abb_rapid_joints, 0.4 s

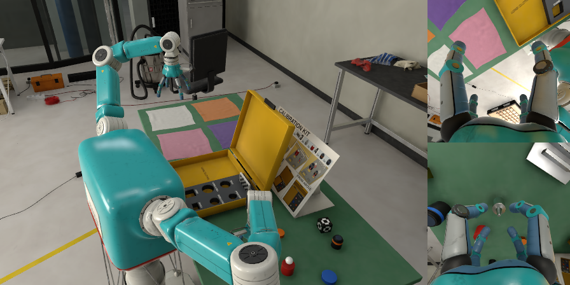R joints 111 105 -109 143 98 -74 21, 286 -357 85, 0 0 -100, 82 57 0, 52, tips 0 -33 123, 32 0 123, 0 32 123, -33 0 123. L joints 156 85 -118 104 -47 103 -48, 349 334 358, 0 0 -100, 0 -100 0, 126, tips 0 73 123, 73 0 123, 0 -73 123, -73 0 123. Torso joints 340. Base. Camera -163 -861 952, 42 71 -56, 86 -52 -1
T_ROB_R: MoveAbsJ [111.1,104.7,-109.5,143.4,98.2,-73.6,20.8], vmax, fine, tool0;
T_ROB_R: g_MoveTo 52.0;
T_ROB_R: Set_thumb [0.0,-33.0,122.9];
T_ROB_R: Set_index [32.4,0.0,123.1];
T_ROB_R: Set_middle [0.0,32.4,122.8];
T_ROB_R: Set_ring [-32.6,0.0,122.9];
T_ROB_L: MoveAbsJ [156.1,85.3,-118.3,103.9,-47.2,103.0,-48.0], vmax, fine, tool0;
T_ROB_L: g_MoveTo 126.1;
T_ROB_L: Set_thumb [0.0,72.7,123.1];
T_ROB_L: Set_index [72.8,0.0,123.1];
T_ROB_L: Set_middle [0.0,-72.8,123.1];
T_ROB_L: Set_ring [-72.8,0.0,123.1];
Set_torso [340.4];
Set_base [0.0,0.0,0.0];

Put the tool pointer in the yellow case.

T_ROB_R: MoveAbsJ [107.4,101.9,-114.0,143.2,91.5,-67.9,22.9], vmax, fine, tool0;
T_ROB_R: g_MoveTo 45.6;
T_ROB_R: Set_thumb [0.0,-29.5,122.3];
T_ROB_R: Set_index [27.9,0.0,122.6];
T_ROB_R: Set_middle [0.0,29.0,122.7];
T_ROB_R: Set_ring [-29.2,0.0,122.8];
